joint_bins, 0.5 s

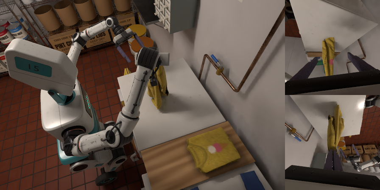R joints 127 26 -74 51 118 -93 -18, 550 -96 391, 35 62 -71, -87 49 0, 3. L joints 109 60 -84 88 133 -69 -38, 532 176 215, 28 -77 -57, 94 35 0, 128. Torso joints 221. Base. Camera 333 -638 947, 13 57 -82, 92 -37 -11

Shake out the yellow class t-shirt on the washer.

127 129 128 130 128 129 129 6 113 136 124 142 125 143 119 255 159 128 128 128
